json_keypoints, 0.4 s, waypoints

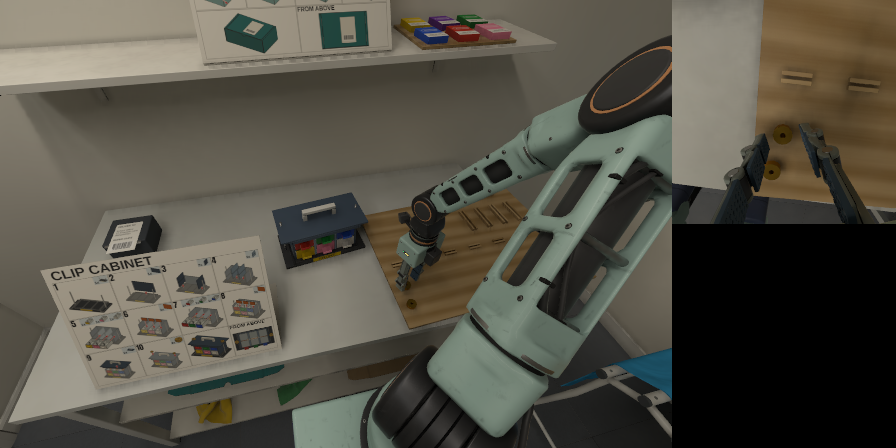R 377 -168 52, 0 0 -100, 41 -91 0, 44. Base. Head -12 47. Camera -2 118 740, 66 -14 -73, -21 -98 0
{"arm": {"points": [377.1, -168.2, 172.3, 363.7, -139.0, 52.3, 390.0, -197.4, 52.2]}, "base": [0.0, 0.0, 0.000], "head": [-0.211, 0.824]}

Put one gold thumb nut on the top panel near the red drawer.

{"arm": {"points": [376.6, -166.6, 154.8, 365.5, -136.4, 34.9, 386.8, -196.8, 34.8]}, "base": [0.0, -0.3, 0.000]}
